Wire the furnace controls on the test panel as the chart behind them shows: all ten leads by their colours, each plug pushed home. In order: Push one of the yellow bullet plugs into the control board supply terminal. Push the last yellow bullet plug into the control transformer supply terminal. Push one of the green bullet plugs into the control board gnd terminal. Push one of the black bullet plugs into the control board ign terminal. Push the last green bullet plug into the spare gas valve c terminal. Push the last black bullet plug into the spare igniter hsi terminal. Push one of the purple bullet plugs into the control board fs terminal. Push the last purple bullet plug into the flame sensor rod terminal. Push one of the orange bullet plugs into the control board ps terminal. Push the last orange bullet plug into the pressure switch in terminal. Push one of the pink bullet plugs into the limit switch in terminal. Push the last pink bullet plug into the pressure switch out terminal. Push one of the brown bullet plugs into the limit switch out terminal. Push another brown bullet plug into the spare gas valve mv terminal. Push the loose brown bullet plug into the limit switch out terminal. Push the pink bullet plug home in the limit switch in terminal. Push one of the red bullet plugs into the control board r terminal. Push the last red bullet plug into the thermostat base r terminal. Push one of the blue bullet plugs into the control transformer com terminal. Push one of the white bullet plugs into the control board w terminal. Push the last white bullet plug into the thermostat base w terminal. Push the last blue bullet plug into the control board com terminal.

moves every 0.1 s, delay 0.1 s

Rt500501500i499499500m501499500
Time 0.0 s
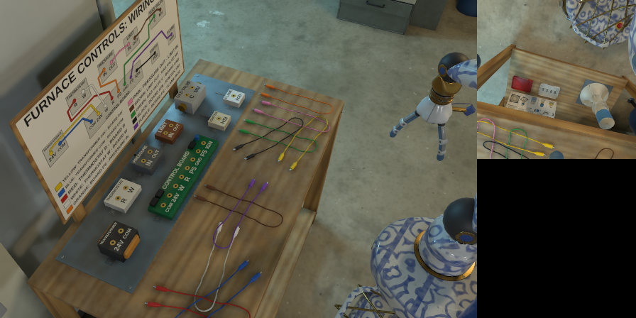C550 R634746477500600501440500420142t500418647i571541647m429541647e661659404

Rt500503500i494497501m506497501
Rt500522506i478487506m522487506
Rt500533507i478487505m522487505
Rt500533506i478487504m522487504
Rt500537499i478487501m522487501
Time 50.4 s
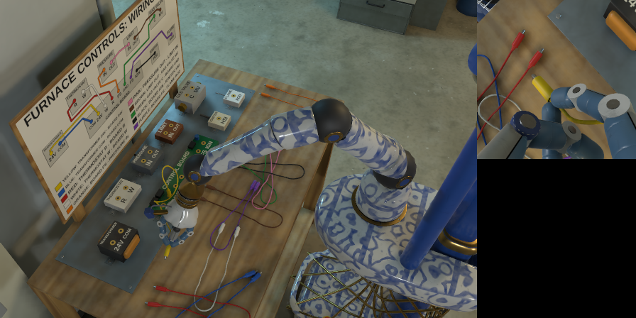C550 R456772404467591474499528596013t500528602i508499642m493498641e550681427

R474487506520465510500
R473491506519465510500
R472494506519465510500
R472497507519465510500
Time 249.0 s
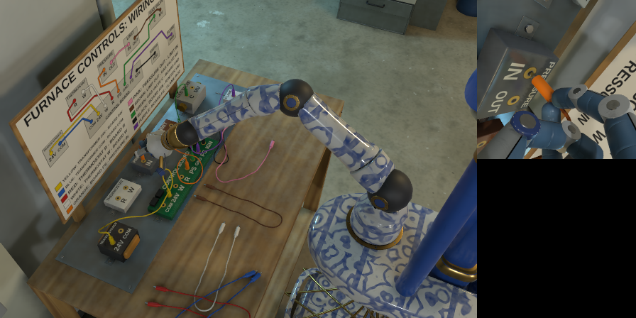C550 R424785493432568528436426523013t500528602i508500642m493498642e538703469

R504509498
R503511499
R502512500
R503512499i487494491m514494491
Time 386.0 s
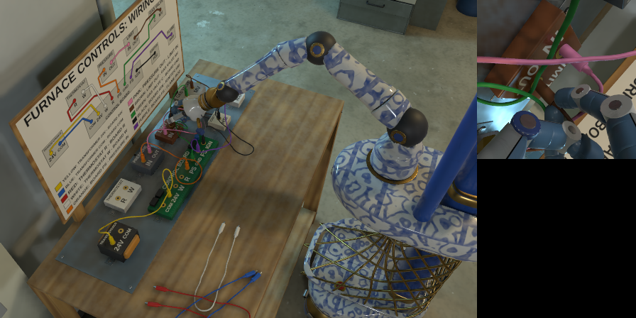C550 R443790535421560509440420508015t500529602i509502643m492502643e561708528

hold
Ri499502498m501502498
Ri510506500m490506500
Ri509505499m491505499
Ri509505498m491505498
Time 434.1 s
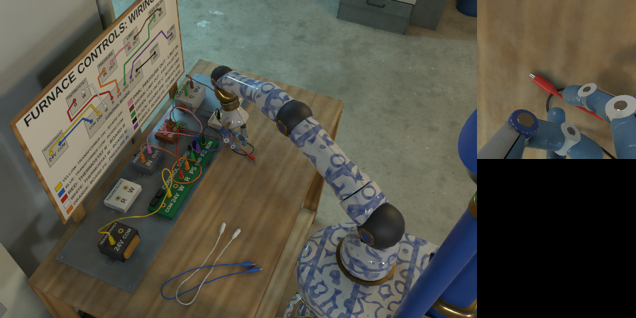C550 R505793507524593474437536569024t500528603i513508647m487507646e538715462

R518515492500501500500
R517519493
R512518495
R506513498
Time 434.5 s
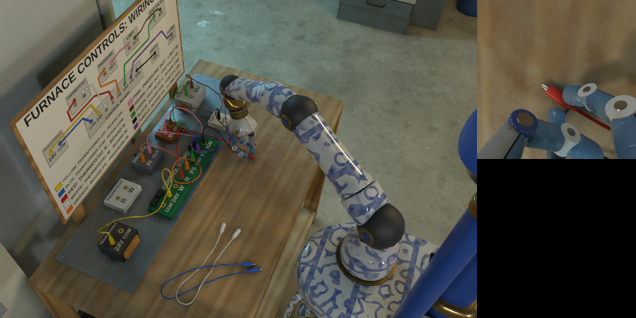C550 R512800504524593473438536569024t500528602i513508647m487507646e541709461

R502507499
hold
Ri501502501m499502501
Ri501503502m499503502
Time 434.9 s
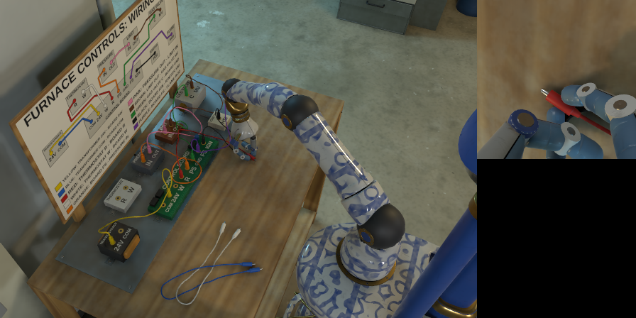C550 R513802504524593474438536570022t500528603i513507646m487507646e541709461

Ri492497499m509497499
Ri481490488m519491488
Ri482491488
Ri484494489m516494489
Ri485500492m514500493
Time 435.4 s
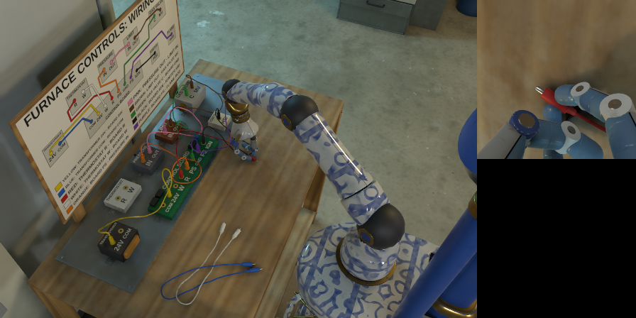C550 R513803504524593474438536570017t500528603i511500644m490500644e541709461

hold
hold
hold
hold
hold
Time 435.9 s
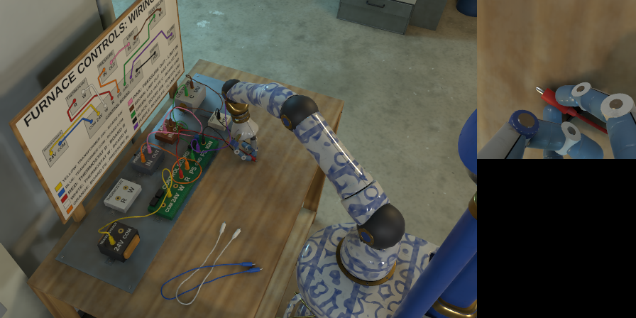C550 R513802504524593473438536569017t500528602i511502644m490501644e541709461

R499492498
R499483494500501500500
R497478484501506500500
R495478472501512501500
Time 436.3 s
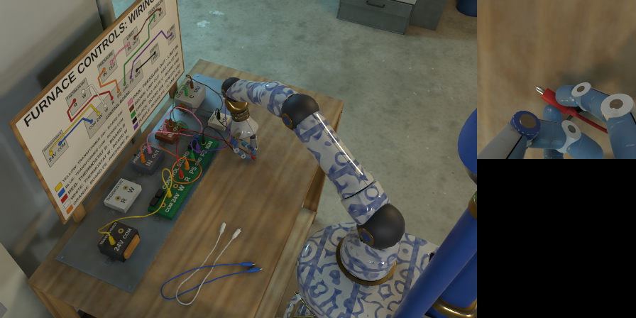C550 R513799503524593473438536570017t500528603i511502644m490501644e541707460

R492484460501520501500
R491491453500526500500
R490499452499528500500
R491506455499527500500
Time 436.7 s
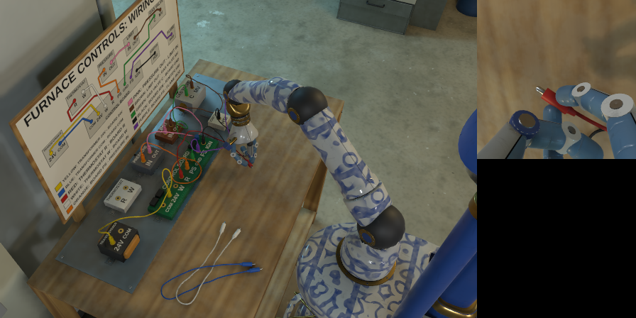C550 R509792487516594470459534585017t500528602i511502644m490501644e543693451

R493513464499522500500
R496518474498517500500
R498518486498511500500
R499515494499505500500
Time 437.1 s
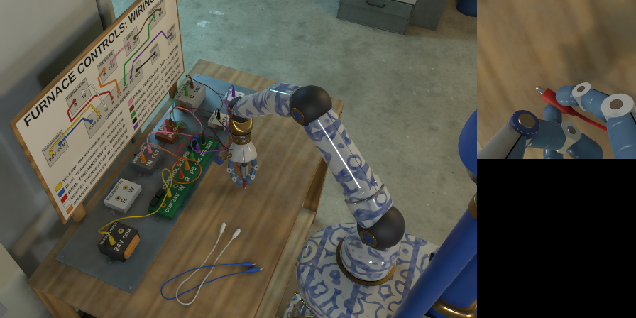C550 R506798471505594465489535593017t500528603i511502644m490501644e544687446

R500509498
hold
hold
hold
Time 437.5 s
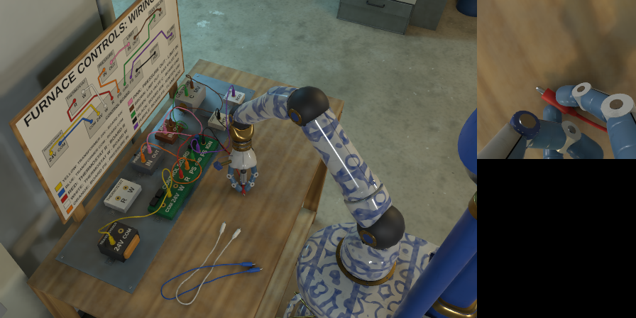C550 R506802470503593464493536593017t500528602i511502644m490501644e543689447

Ri509505499m491505499
hold
Ri509505499m491505499
Ri507504500m492505500
Ri500502502m499503502
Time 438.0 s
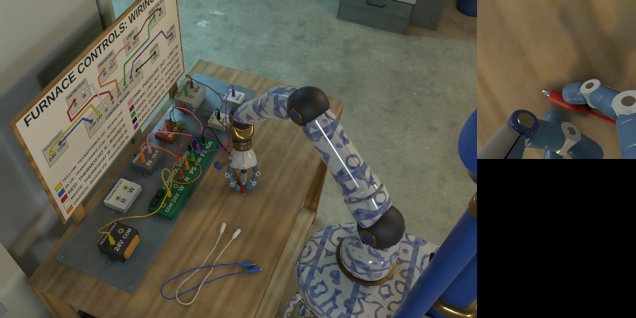C550 R506802470503593464493536593028t500528603i518506643m483506643e543689447

Rt500500499i497501503m503502503
Rt500500498i495500503m505500503
hold
Ri496500501
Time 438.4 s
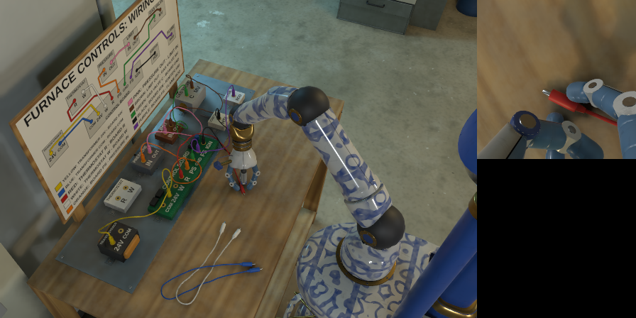C550 R506802470503593464493536593030t500528602i518508646m482509646e543689447

Rt500500501i495501501
Ri495502501
hold
Rt500500501i499503501
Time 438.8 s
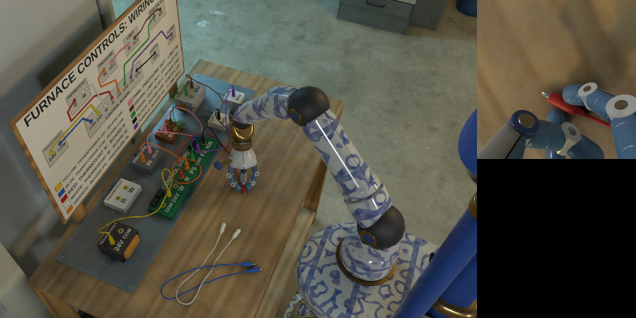C550 R506802470503593464493536593025t500528601i513508647m484508646e543688447

R500497502i502504501
R498489505499500500500i506504501
R495485509495498499500i506501500
R492488515488494497500i502499499
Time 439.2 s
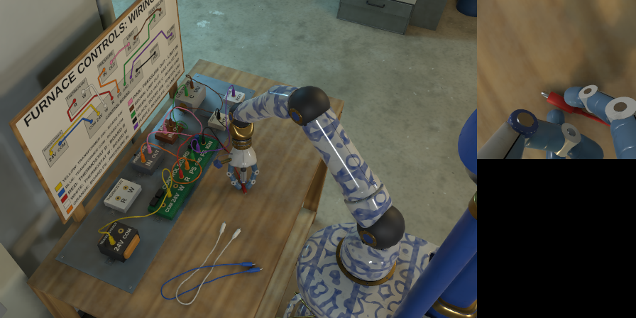C550 R505799471503593464493536593026t500529602i513511647m484508646e543688446

R491495518483491497500i500498499
R491499518482491497500
R493501515484493498500i499499500
R494502512488495499500i499499500
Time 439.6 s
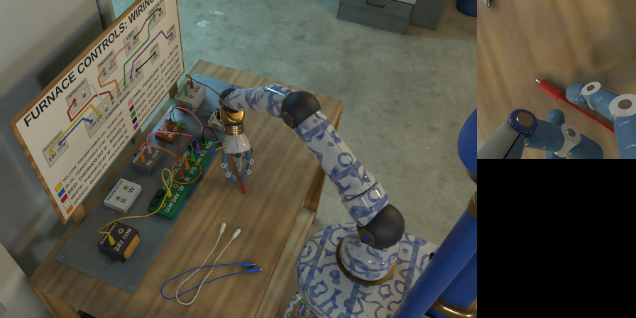C550 R502796477512584446485555582027t500528603i516510647m484508646e540703456

R496502508493497500500
hold
R500500500499500500500m501501501
R500500500
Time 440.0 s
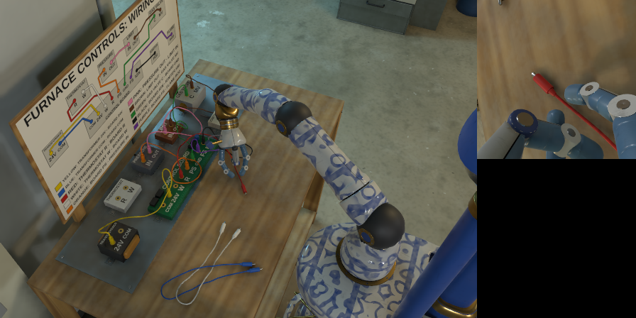C550 R501796481516577438482564575027t500529602i515509647m484508646e538715462

hold
hold
R504502495
R509505491
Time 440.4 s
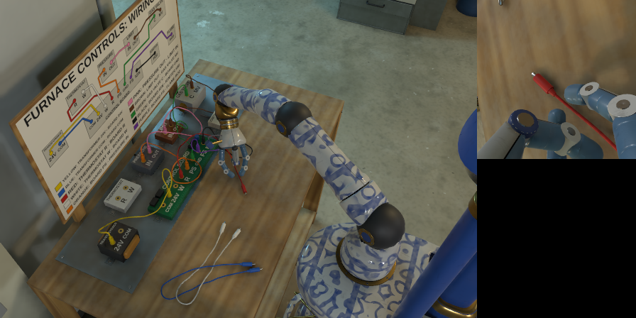C550 R501796481516577438482564575026t500528603i515509647m485509647e538716462

R511509489
R510512490
R506512494
R502509497500499500500
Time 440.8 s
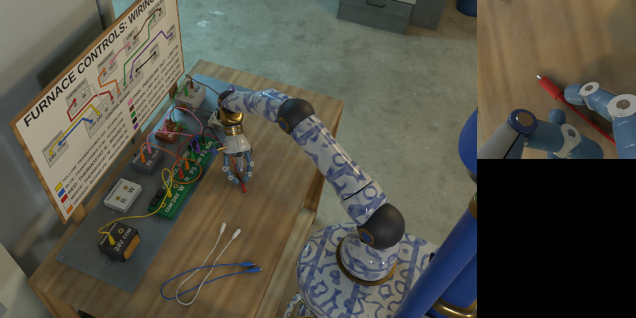C550 R505800476516577438482564574026t500529602i515509647m485509647e539711461

R501506499
R500504499i501503501m498503501
Ri501506502m496506502
Ri502510503m495509503
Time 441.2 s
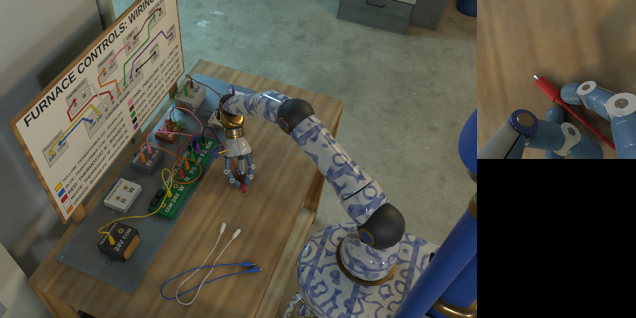C550 R505802476516577438481564574023t500528603i514506645m486506645e539712461

Ri490501500m509500499
Ri481493490m520493489
hold
Ri489497493m513495491
Ri490501496m511499494
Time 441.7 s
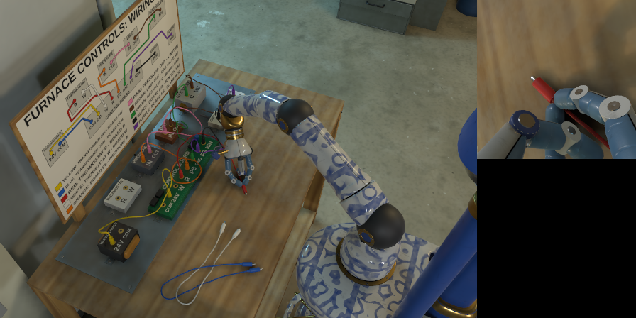C550 R505803476516577438481564574013t500528602i508501643m493502643e539712461

Ri491502496
Rm510500495
hold
hold
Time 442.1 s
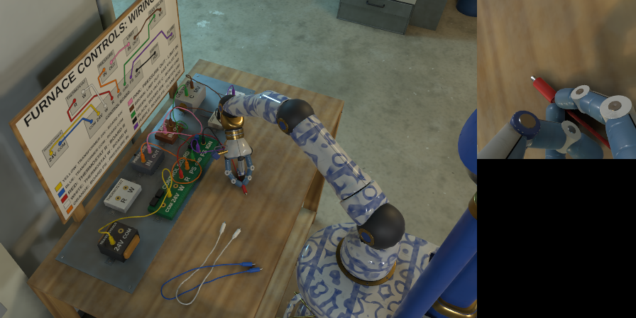C550 R505803476516577438481564574014t500528603i508503644m493503642e539712461

hold
R500492500
R500484501501501500500
R498475504503502503500
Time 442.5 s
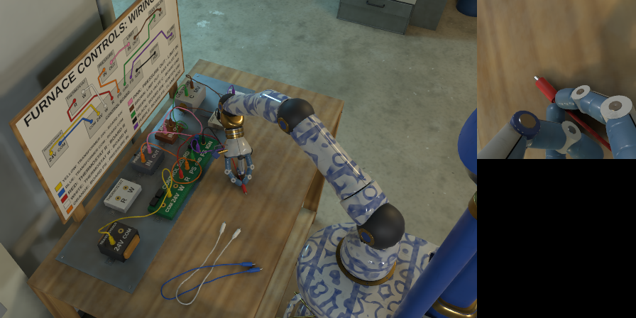C550 R505801476516577438481564574014t500528602i508503644m493503642e539711461

R496470508506504506500
R494470512507504508500
R493475514507504507500
R496485510504503504500
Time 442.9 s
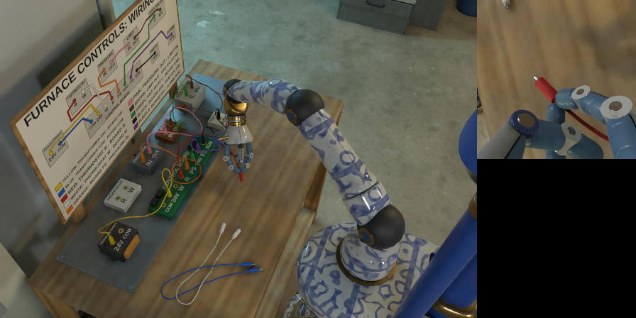C550 R503789480506583444480556581014t500529602i508503644m493503642e543701458

hold
hold
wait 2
Rt500500499i490495495m510495495
Ri484492488m516492488
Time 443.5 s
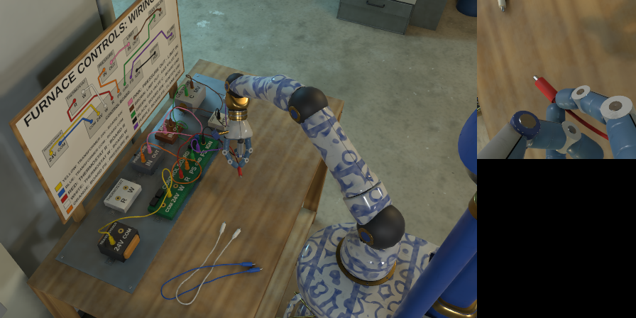C550 R502786482503584446481553582014t500528602i508503644m493503642e545698457

Rt500500501m516492487
Rt500500501i484496489m515495489
Ri485499491m514499490
Ri485501492m514500491
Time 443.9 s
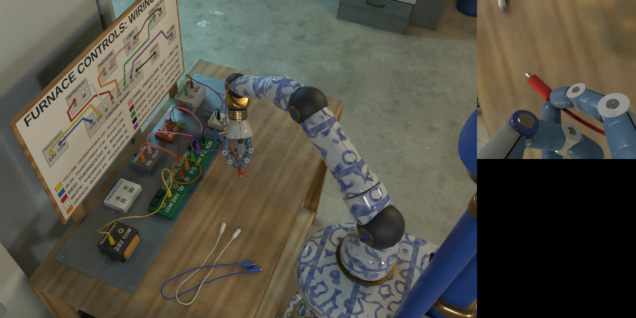C550 R502786482503584446481553582013t500529603i508498641m494497640e545698457

hold
hold
hold
R498485503501499501500
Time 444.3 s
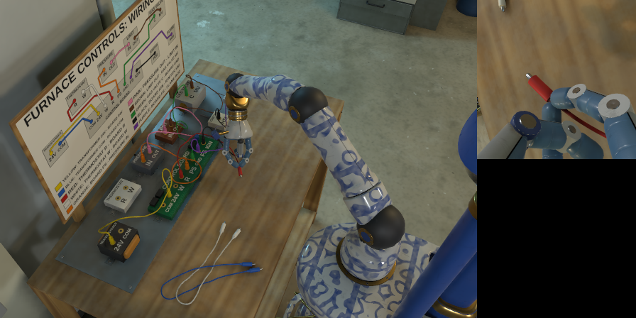C550 R502786482503584446481554582013t500529603i507499642m494498640e545698457

R496469506501499502500
R495455509502497505500
R494447513504495509500
R492440517507493514500
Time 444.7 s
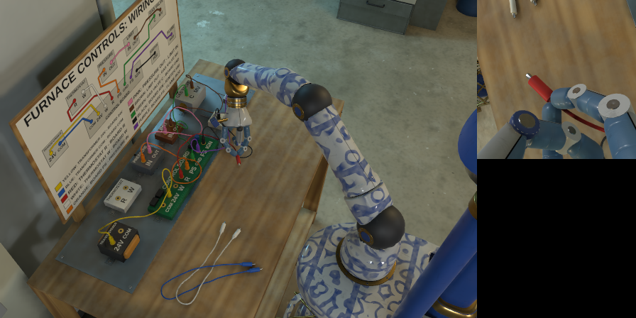C550 R500772485500586449475550583013t500529603i507499642m494499640e547695456

R489438520509491518500
R482439520511490520500
R473444517513490521500
R459458506515490520500
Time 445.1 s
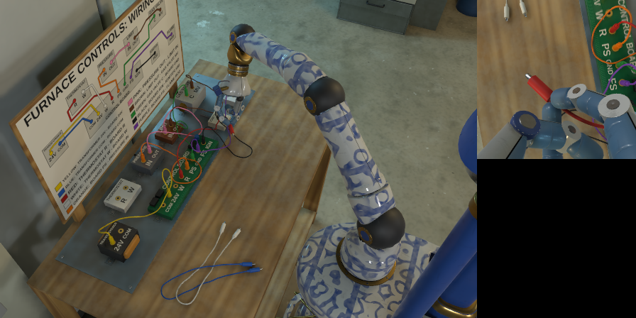C550 R493746493483590461453528584013t500528603i507499642m494499640e552687453

R445473494516491520500
R437489484517491520500
R437500478519491519500
R438508474521492518500
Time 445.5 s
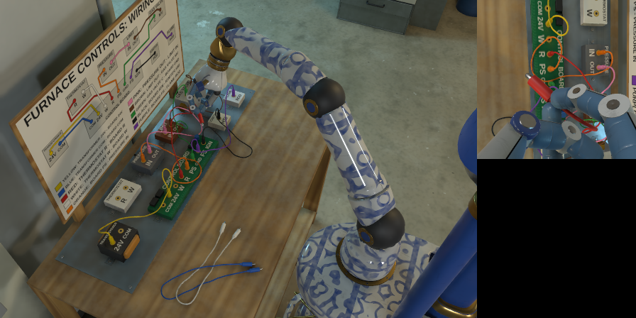C550 R470737490461590478438493578013t500529603i507499642m494499640e551683447

R439514472522492518500
R441520470522492517500
R444524468523493515500
R447530466524493513500
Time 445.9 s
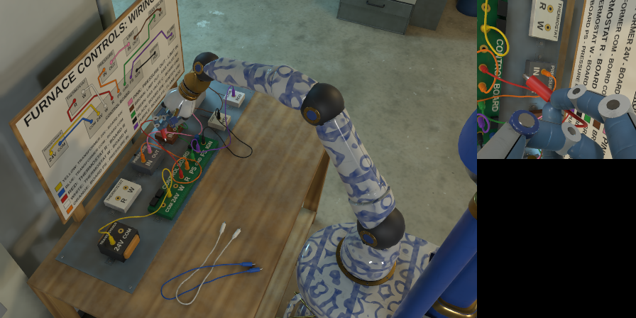C550 R443743479442581499436455562012t500529603i507499641m494499640e548678437

R451535465524493512500
R456540465524494511500
R459544466523494509500
R464546469518495506500
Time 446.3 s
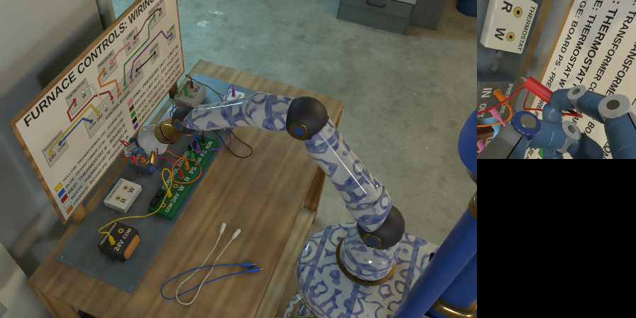C550 R423757465429568518440428536012t500529603i507499641m494499640e539680429

R469546476513497504500
R477541485509498503500
R483536491
R489528496502500501500
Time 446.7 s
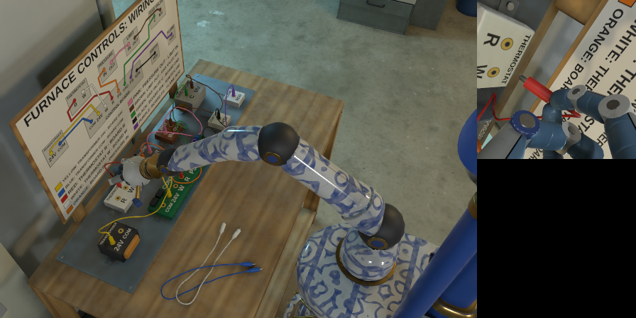C550 R410775457425561525443421520012t500529603i507499641m494499640e524692421

R493520498
R498510500
hold
hold
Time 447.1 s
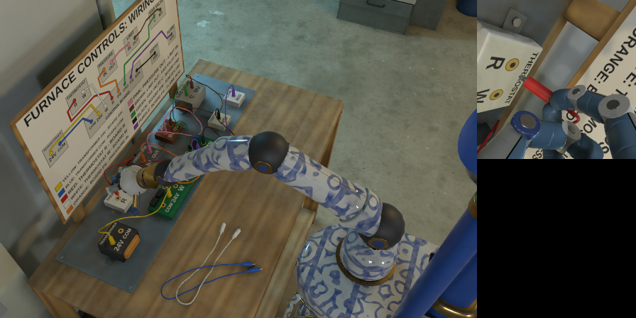C550 R408782456424560526443420520012t500528603i507499641m494499640e519698420

hold
R500500500
hold
hold
